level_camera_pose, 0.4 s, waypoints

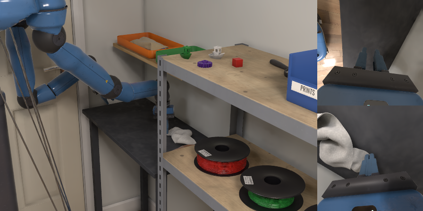R 32 885 1952, 10 100 -2, -99 10 11, 2. L -248 782 2099, 37 91 22, 78 -42 46, 23. Base. Camera 899, 0 36 93, 100 0 0
R508721738510600498401510511002 L438696775537591522578458546023 B500500500

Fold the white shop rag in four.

R507718737509600499401510511000 L438696773539590521575456550026
